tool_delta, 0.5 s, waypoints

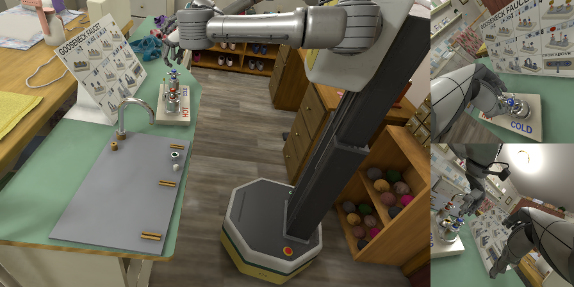R -132 448 1217, -40 79 -47, -52 -62 -59, 104, tips 9 -10 133, 25 112 135, 6 113 135, -11 113 131. L -112 475 1029, -1 100 0, 76 0 65, 27, tips 15 -29 134, 25 -72 135, 7 -72 135, -11 -43 71. Base. Camera 1479, 8 66 75, 99 -12 0

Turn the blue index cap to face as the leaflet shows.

R500500500t500500500i500500500m500500500r500500500 L500500487500499500501t500500500m500500500r500500499 B500499500
